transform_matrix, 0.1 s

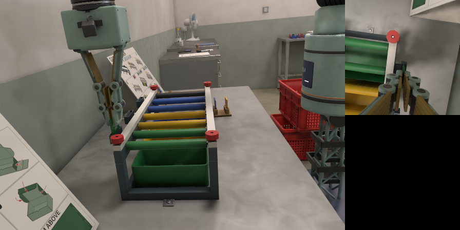R 826 706 173, 0 0 -100, 100 0 0, 3. Base. Camera 601 1302 372, 13 -94 -32, -99 -10 -9
matrix: 0.000 1.000 -0.003 0.826 1.000 0.000 -0.004 0.706 -0.004 -0.003 -1.000 0.173; gripper: 0.003
base: 0.000 0.000 0.000

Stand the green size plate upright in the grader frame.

gripper: 0.017
